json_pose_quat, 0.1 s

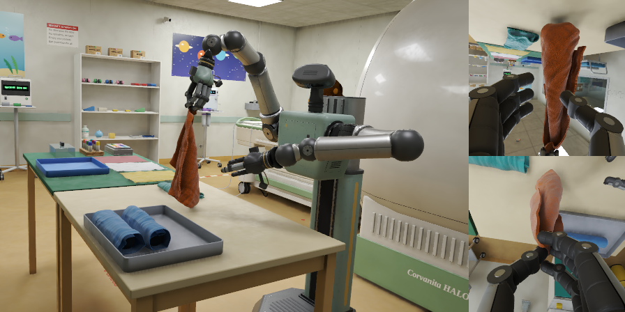R 615 -45 1187, 30 -2 -95, -22 97 -9, 0, tips 0 -8 144, 23 -2 143, 0 10 149, -23 -4 144. L 524 87 972, 39 -86 -33, 91 41 0, 34, tips 0 27 145, 23 -26 146, 0 -25 147, -23 -25 146. Base. Camera 1292 1311 1233, -53 -83 -15, -84 53 5
{"right": {"position": [0.615, -0.045, 1.187], "rotation": [0.148, -0.117, 0.982, -0.028], "gripper": 0.000, "thumb": [0.000, -0.008, 0.144], "index": [0.023, -0.002, 0.143], "middle": [0.000, 0.010, 0.149], "ring": [-0.023, -0.004, 0.144]}, "left": {"position": [0.524, 0.087, 0.972], "rotation": [0.486, 0.441, 0.686, -0.314], "gripper": 0.034, "thumb": [0.000, 0.027, 0.145], "index": [0.023, -0.026, 0.146], "middle": [0.000, -0.025, 0.147], "ring": [-0.023, -0.025, 0.146]}, "base": [0.000, 0.000, 0.000]}

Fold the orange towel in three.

{"right": {"position": [0.611, -0.043, 1.187], "rotation": [0.140, -0.077, 0.987, -0.020], "thumb": [0.000, 0.002, 0.139], "index": [0.023, -0.002, 0.144], "middle": [0.000, -0.003, 0.144], "ring": [-0.023, -0.004, 0.143]}, "left": {"position": [0.518, 0.089, 0.972], "rotation": [0.493, 0.433, 0.690, -0.306], "thumb": [0.000, 0.028, 0.145], "index": [0.023, -0.026, 0.147], "middle": [0.000, -0.024, 0.146]}}
